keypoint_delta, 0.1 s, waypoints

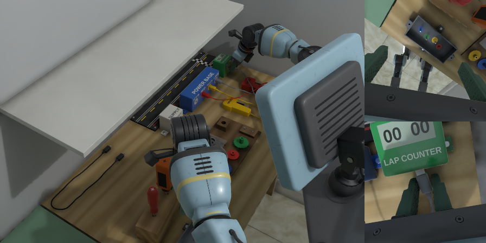R 226 1038 1412, -28 94 20, 54 -1 84, 21. L 14 806 587, 0 100 0, 11 0 99, 110. Base. Camera 1083, 0 70 72, 100 0 0

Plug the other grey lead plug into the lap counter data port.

R503502500500499501495500494 L500500500 B500500501
